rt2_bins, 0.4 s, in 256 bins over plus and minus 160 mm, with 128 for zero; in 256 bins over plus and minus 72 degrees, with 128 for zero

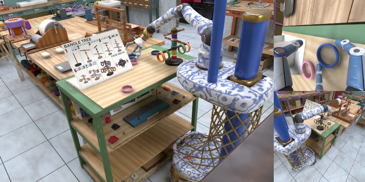R 722 70 893, 31 64 -70, -31 -63 -71, 99, tips 0 -58 146, 50 27 147, -50 28 147. Base. Camera -625 1105 1560, 67 -53 -51, -65 -75 -7

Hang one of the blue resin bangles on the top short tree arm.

0 128 128 128 128 128 128 124 128 128 128 116 121 127 139 121 127 128 128 128
